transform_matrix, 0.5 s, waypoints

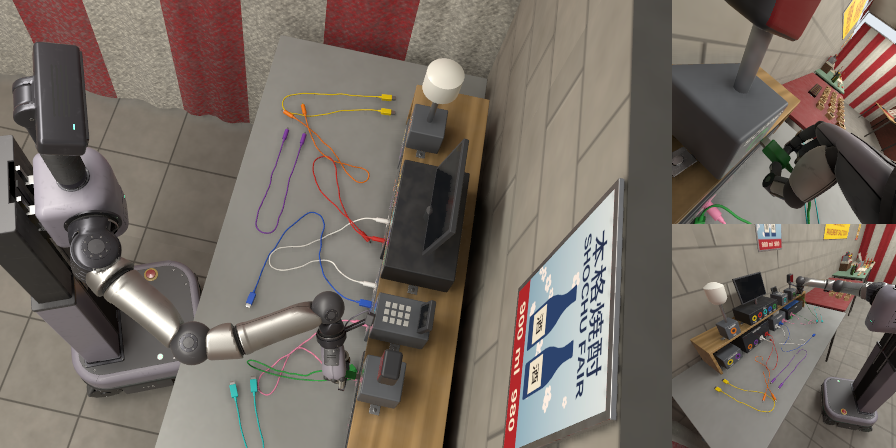R 561 -481 223, 25 -11 -96, -32 -95 2, 5, tips 18 26 90, 15 49 92, 5 38 52, -9 37 47. Base. Camera 357 -803 1816, 15 40 -91, 98 -21 7
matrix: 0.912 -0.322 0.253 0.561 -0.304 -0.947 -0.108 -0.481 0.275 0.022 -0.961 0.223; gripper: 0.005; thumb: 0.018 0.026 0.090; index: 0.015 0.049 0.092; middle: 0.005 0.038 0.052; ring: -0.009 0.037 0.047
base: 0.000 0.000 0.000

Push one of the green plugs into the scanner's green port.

matrix: 0.944 -0.254 0.211 0.569 -0.230 -0.964 -0.133 -0.484 0.237 0.078 -0.968 0.222; gripper: 0.000; thumb: 0.017 0.040 0.083; index: 0.018 0.036 0.085
